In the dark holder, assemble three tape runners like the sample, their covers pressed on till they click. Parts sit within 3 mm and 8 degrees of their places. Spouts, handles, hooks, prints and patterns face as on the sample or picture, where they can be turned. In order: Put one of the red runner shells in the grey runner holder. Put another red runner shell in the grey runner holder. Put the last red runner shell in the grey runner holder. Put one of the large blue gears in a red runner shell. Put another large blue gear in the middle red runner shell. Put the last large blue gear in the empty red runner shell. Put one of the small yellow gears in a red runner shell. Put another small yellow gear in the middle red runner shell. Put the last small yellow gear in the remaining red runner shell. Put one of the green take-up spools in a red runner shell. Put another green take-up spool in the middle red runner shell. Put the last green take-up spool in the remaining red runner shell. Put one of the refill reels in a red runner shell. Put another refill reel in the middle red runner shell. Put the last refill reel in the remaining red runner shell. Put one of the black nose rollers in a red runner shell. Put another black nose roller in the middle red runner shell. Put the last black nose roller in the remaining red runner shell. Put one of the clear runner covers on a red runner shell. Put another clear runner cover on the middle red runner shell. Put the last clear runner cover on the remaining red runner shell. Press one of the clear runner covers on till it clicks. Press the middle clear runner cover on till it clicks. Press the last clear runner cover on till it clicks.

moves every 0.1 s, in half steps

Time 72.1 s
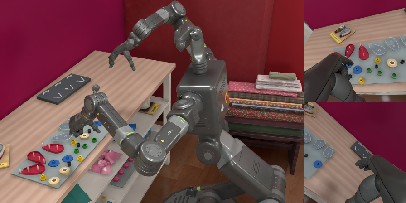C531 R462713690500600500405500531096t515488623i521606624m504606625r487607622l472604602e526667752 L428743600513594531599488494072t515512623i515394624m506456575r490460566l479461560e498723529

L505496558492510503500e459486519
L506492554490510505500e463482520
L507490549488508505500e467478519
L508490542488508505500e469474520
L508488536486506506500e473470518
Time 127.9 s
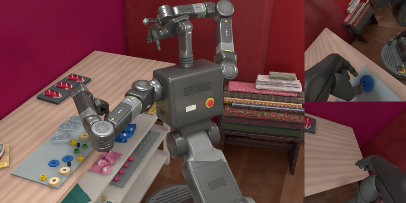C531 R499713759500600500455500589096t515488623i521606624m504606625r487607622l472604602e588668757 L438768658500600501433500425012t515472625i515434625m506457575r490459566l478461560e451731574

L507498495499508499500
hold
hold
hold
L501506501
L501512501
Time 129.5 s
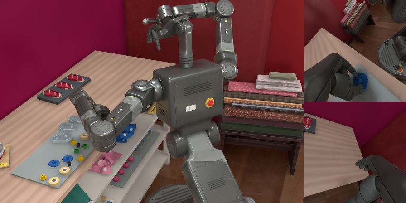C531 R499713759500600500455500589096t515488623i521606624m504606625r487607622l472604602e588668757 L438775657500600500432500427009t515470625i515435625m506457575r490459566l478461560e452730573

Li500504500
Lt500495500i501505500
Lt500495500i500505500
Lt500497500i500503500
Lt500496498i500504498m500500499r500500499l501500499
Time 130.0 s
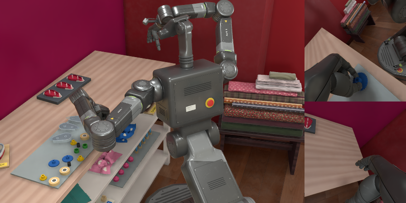C531 R499713759500600500455500589096t515488623i521606624m504606625r487607622l472604602e588668757 L438775657500600500432500427002t515466625i515440626m506457575r490459566l478461560e452730573

Lt501494498i501505498m500500497r500500497l501500497
L501498501t501492498i501507498
L501488501i501506499m500500497r500500497l500500497
L501478501500498500500t501493498m500500497r500500497
L499464504m500500497l500500498e495504503
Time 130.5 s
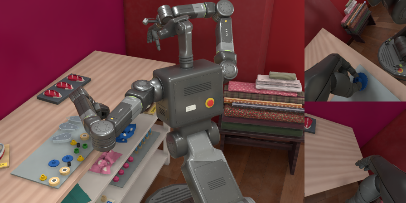C531 R499713759500600500455500589096t515488623i521606624m504606625r487607622l472604602e588668757 L438773657500600500432500426001t515464625i516440626m506456570r490460562l479461556e452730573

L495454509500496500500e488504505
L481450521500492500500i501507498m500500497r500499498l500499498e471498514
L464454537499486501500e453490525
L445468555500482500500
L430480572500480500500
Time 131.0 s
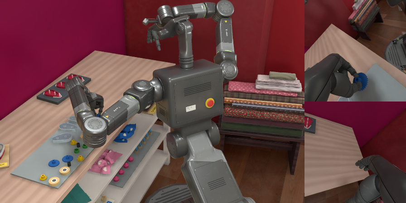C531 R499713759500600500455500589096t515488623i521606624m504606625r487607622l472604602e588668757 L429762666500600500440500420001t515464624i516440626m506456567r490459559l478460554e443729578

L422490578500480500500
L421496579499480501500
L421498579500480503500
L422500581501480501500
L419500581501480501500
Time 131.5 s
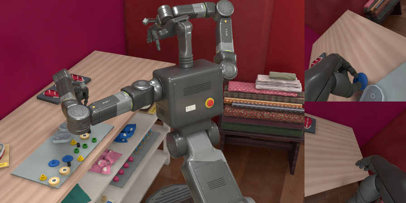C531 R499713759500600500455500589096t515488623i521606624m504606625r487607622l472604602e588668757 L409762686501600500455500411001t515464624i516440626m506456567r490459559l478460554e425725594

L419498581501480501500
L421498579500480503500
L422498578500480503500
L419498578500480503500
L418498580501480501500e462494581
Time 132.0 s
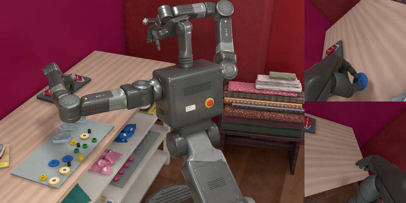C531 R499713759500600500455500589096t515488623i521606624m504606625r487607622l472604602e588668757 L389762706501600500471500404001t515464624i516440626m506456567r490459559l478460554e413724613

L419498578501480501500e466488585
L419498578500480503500
L419498578500480503500
L419500578500480503500
L421502577500480503500
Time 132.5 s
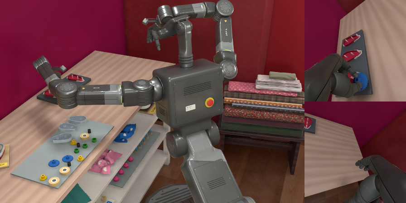C531 R499713759500600500455500589096t515488623i521606624m504606625r487607622l472604602e588667757 L368762727501600500488500401001t515464624i516440626m506456567r490459559l478460554e406721638

L425504572500480503500
L434504562500480503500
L447506550500482503500
L466504532500486503500
L481502515500492503500
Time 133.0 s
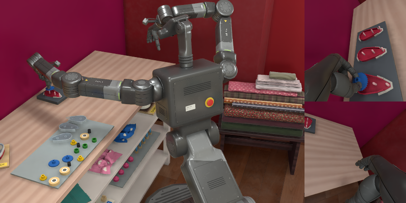C531 R499713759500600500455500589096t515488623i521606624m504606625r487607622l472604602e588667757 L355764740501600500503500400001t515464624i516440626m506456567r490459559l478460554e407721662

L492498503500496503500
hold
hold
hold
Lt502494499m500500499
L504496498
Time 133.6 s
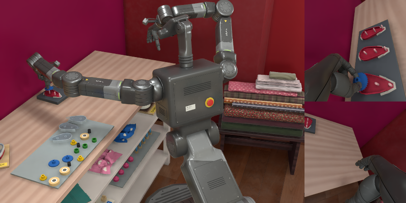C531 R499713759500600500455500589096t515488623i521606624m504606625r487607622l472604602e588667757 L354764741500600500504500400001t515465624i516440626m507456567r490459559l478460554e407721664

L504498498
L503500497
L503504497
L503504497
L504506498
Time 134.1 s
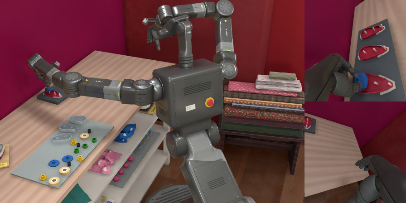C531 R499713759500600500455500589096t515488623i521606624m504606625r487607622l472604602e588667757 L354765741500600500504500400002t516465625i516440626m507456566r490459559l478460554e407722663

L503506500
L503508500
L503512500
L504514498
L504516498
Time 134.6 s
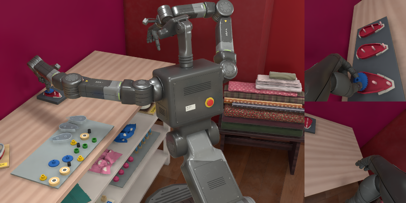C531 R499713759500600500455500589096t515488623i521606624m504606625r487607622l472604602e588667757 L354769741500600500504500400002t515465625i516440626m507456566r490459559l478460554e407723663

L504514498
L503510500
L503504500
hold
hold
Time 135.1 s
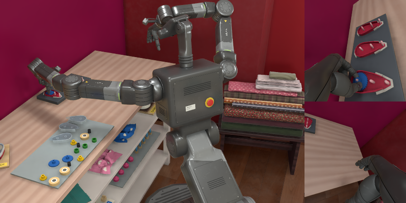C531 R499713759500600500455500589096t515488623i521606624m504606625r487607622l472604602e588667757 L354772741500600500504500400002t515465625i516440626m507456566r490459559l478460554e407725663

hold
hold
hold
L505496497
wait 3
Lt500495498i500505498
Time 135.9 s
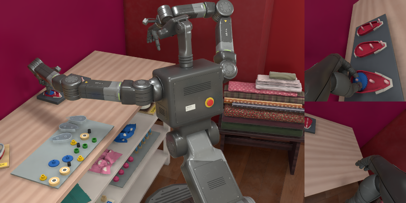C531 R499713759500600500455500589096t515488623i521606624m504606625r487607622l472604602e588667757 L354772740500600500504500400002t515465625i516440626m507456566r490459559l478460554e407725662

Lt500498500i500502500
Lt500501500i500499500
Li500499500
Lt501502500i500498500
Lt501503500i500498500
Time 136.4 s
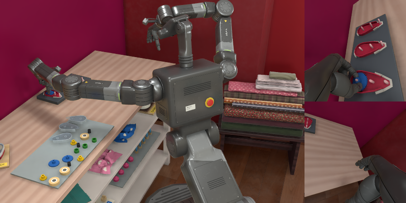C531 R499713759500600500455500589096t515488623i521606624m504606625r487607622l472604602e588667757 L354772740500600500504500400005t515467625i516438626m507456566r490459559l478460554e407725662

Lt501506500i500495500m500500501r500500501l500500501
Li500497500m500499503r500501503l500501502
Lt500503499m500499504r500501505l500501504
Lt499500499m500499504l501501504
L501494499
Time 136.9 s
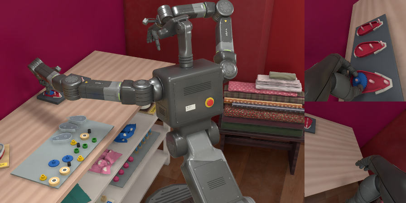C531 R499713759500600500455500589096t515488623i521606624m504606625r487607622l472604602e588667757 L354772740500600500504500400012t515472624i516435626m507455571r490460564l479461558e407725662

L501486499m500500502r500500502
L504480498l500500501
L504482498m500500502
Le502508504
Lm500501501e502520507
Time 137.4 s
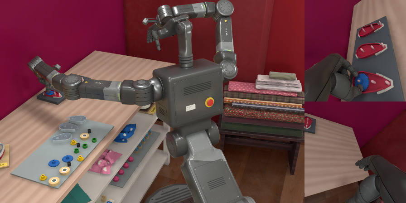C531 R499713759500600500455500589096t515488623i521606624m504606625r487607622l472604602e588667757 L354769740500600500504500400011t515471624i516435626m507455573r490460566l479461559e407724662

Lm500501501e502526510
Le502524510
Le503522508
Le503524511
Le504524514
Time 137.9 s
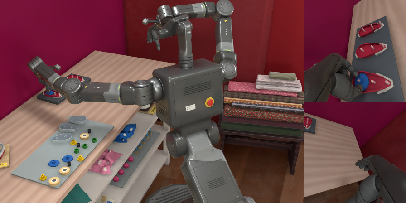C531 R499713759500600500455500589096t515488623i521606624m504606625r487607622l472604602e588667757 L354769740500600500504500400011t515471624i516435626m507456574r490460566l479461559e408730663

Le505522515
Le505520515
Le507520517
Le507520519
Le508520521
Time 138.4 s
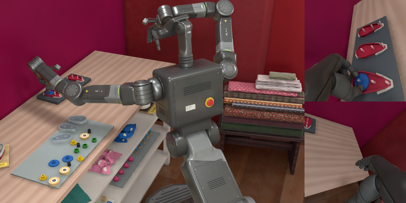C531 R499713759500600500455500589096t515488623i521606624m504606625r487607622l472604602e588667757 L354769740500600500504500400011t515471624i516435626m507456574r490460566l479461559e409736667

Le508518521
Le510518522
L503494500t500501500e510514522
L505482497e505504515
L507466490500498500500
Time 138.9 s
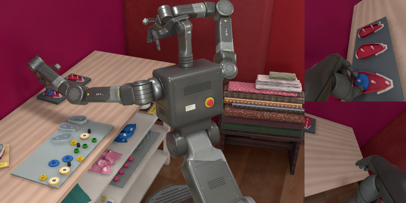C531 R499713759500600500455500589096t515488623i521606624m504606625r487607622l472604602e588667757 L354767740500600500504500400012t515472624i516435626m507456574r490460566l479461559e411740671

L513460471500496500500
L521468449500494500500
L528484423500494500500
L537494404500494500500
L542498390500492500500
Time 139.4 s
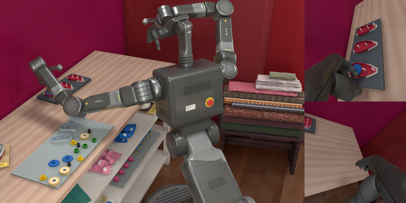C531 R499713759500600500455500589096t515488623i521606624m504606625r487607622l472604602e588667757 L360763723499600500509500400012t515472624i516435626m507456574r490460566l479461559e409747654

L546496386500492500500
L548496387500494497500e519520377
L547496394500494497500e527528404
L545498393500494497500e535540422
L542498390499494499500e540548434
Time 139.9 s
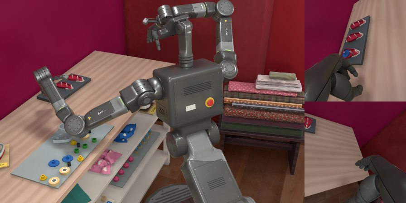C531 R499713759500600500455500589096t515488623i521606624m504606625r487607622l472604602e588667757 L371762695499600501515501401012t515472624i516435626m507456574r490460566l479461559e415755626

L543498386499492499500
L545500384499492499500e548544441
L545502384500492497500e553530429
L497496495500500500500
hold
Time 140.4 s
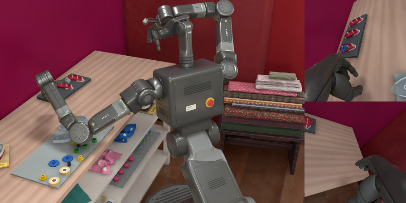C531 R499713759500600500455500589096t515488623i521606624m504606625r487607622l472604602e588667757 L374761685498600501517501402012t515473624i516435626m507456574r490460566l479461559e419760620

hold
L503500500500500500500
hold
L503500500
L504502496499498499500
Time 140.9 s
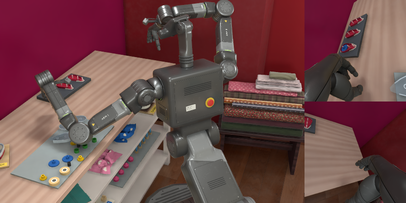C531 R499713759500600500455500589096t515488623i521606624m504606625r487607622l472604602e588667757 L374761685498600500518501402012t515473624i516435626m507456574r490460566l479461559e419760619

L508500483
L516502461499496499500
L525504439500494497500e528520463
L500500497500500500500
hold
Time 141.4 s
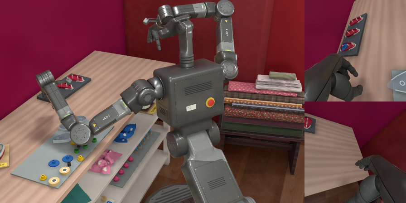C531 R500713759500600500455500589096t515488623i521606624m504606625r487607622l472604602e588667757 L375760682497600499519500402012t515473624i516435626m507456574r490460566l479461559e420761618

hold
hold
hold
L499500499
Le501490484
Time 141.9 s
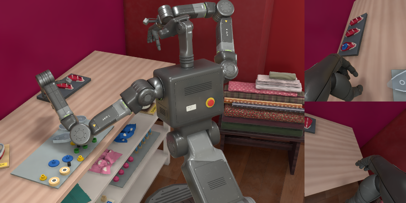C531 R500713759500600500455500589096t515488623i521606624m504606625r487607622l472604602e588667757 L375760682497600500519500402012t515473624i516435626m507456574r490460566l479461559e420761618

Le500480476
Le500478476
hold
hold
L504496501
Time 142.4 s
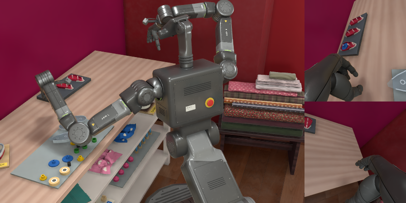C531 R499713759500600500455500589096t515488623i521606624m504606625r487607622l472604602e588667757 L375760682497600500519500402012t515473624i516435626m507456574r490460566l479461559e420758614

hold
hold
L504498496
L506498487500498500500
L515498468500496500500
L522498445500494500500
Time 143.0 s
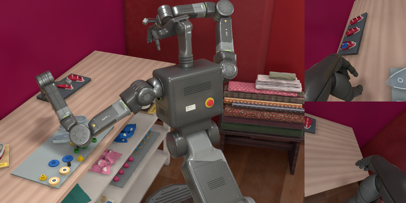C531 R499713759500600500455500589096t515488623i521606624m504606625r487607622l472604602e588667757 L376760679497600500520500402012t515473624i516435626m507456574r490460566l479461559e421760614

L533498422500494500500e536528463
L539498403499494499500e546516439
L544498391499494499500e557506425
L545498390500494497500e564502423
L542502387500494497500e569498423
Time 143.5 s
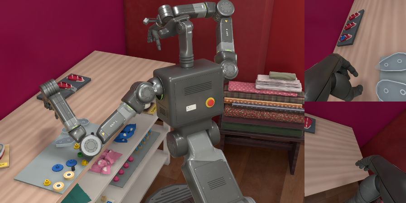C531 R500713759500600500455500589096t515488623i521606624m504606625r487607622l472604602e588667757 L385759656497600500525501403012t515473624i516435626m507456574r490460566l479461559e434764600

L540502386500494497500e575492422
L542502387500494497500e582484423
L544498391500494497500e586472424
L546496391499494499500e591464428
L545500393499494499500e584480449
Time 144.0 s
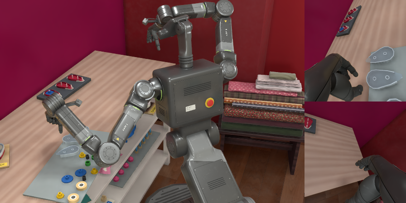C531 R499713759500600500455500589096t515488623i521606624m504606625r487607622l472604602e588667757 L395760627499600500531501405012t515473624i516435626m507456574r490460566l479461559e455760580

L542510393499492499500e578498467
L540520396500492497500e581492470
L535526410499494499500e574490475
L530526428500494500500
L520524454
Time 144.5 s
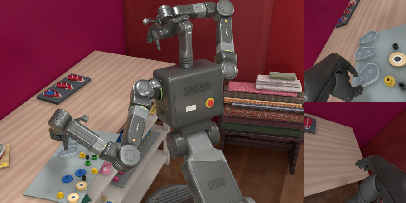C531 R500713758500600500455500589096t515488623i521606624m504606625r487607622l472604602e588668757 L404765603499600500536500407012t515473624i516435626m507456574r490460566l479461559e474759574

L510516477
L504508493499500499500
hold
L500498503
hold
hold
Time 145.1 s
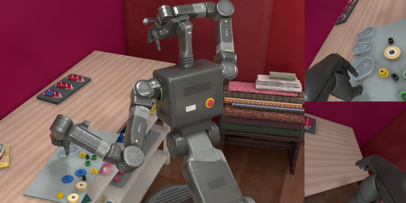C531 R499713759500600500455500589096t515488623i521606624m504606625r487607622l472604602e588668757 L406768599500600500537500407012t515473624i516435626m507456574r490460566l479461559e476760574

hold
hold
L499498504
L497500506
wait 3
L503488500499502501500
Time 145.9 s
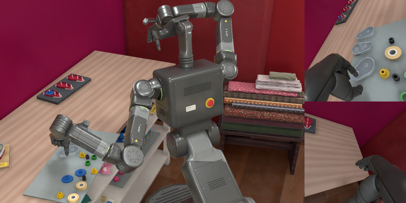C531 R499713759500600500455500589096t515488623i521606624m504606625r487607622l472604602e588668757 L405768600500600500537500407012t515473624i516435626m507456574r490460566l479461559e476760574

L504480496497508503500
L508472485496518510500
L511472472495526514500
L513478458495532517500
L516490450495534517500e515480489
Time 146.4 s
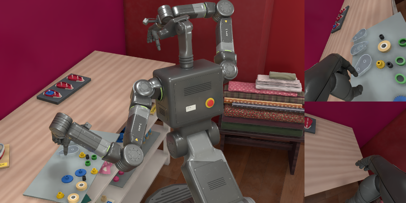C531 R500713759500600500455500589096t515488623i521606624m504606625r487607622l472604602e588668757 L407762592489599498518500402012t515473624i516435626m507456574r490460566l479461559e475757573

L518496444498534517500e525470484
L519498439498534517500e522476487
L518500441500536518500e509484492
L517504442500536518500e512482492
L515510441500534518500e518474489
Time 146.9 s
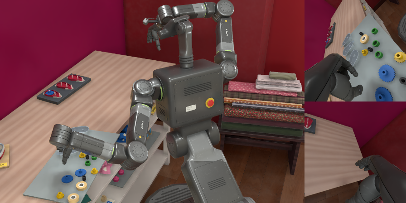C531 R499712759500600500455500589096t515488623i521606624m504606625r487607622l472604602e588668757 L411763577473596504487501401012t515473624i516435626m507456574r490460566l479461559e480752570

L518518441501534517500e512480492
L516524450502534518500e509484492
L511524461504532517500e508478494
L507522474502524513500e505482494
L505514488502514507500e503490497
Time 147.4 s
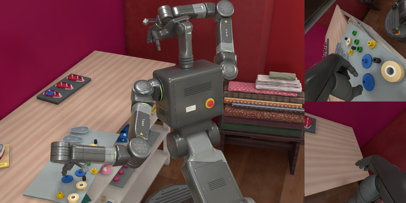C531 R500713759500600500455500589096t515488623i521606624m504606625r487607622l472604602e588668757 L413769567463592515463500407012t515473624i516435626m507456574r490460566l479461559e483747568

L501504499
L501502501499502501500
hold
hold
hold
L501488501
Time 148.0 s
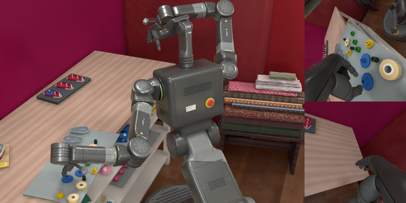C531 R499713759500600500455500589096t515488623i521606624m504606625r487607622l472604602e588667757 L413770567462591516461500408012t515473624i516435626m507456574r490460566l479461559e483746568

L501476501
L507462504500496500500
L516454509500488500500
L541452518500478500500e554490497
L567456527500468500500
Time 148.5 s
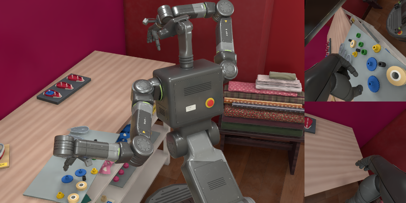C531 R499713759500600500455500589096t515488623i521606624m504606625r487607622l472604602e588668757 L416761568461591512469500405012t515473624i516435626m507456574r490460566l479461559e488744567

L593468535500464500500
L607482539500462500500
L614494540503462500500
L611498541503462500500e618546557
L596498537503462500500e581558559
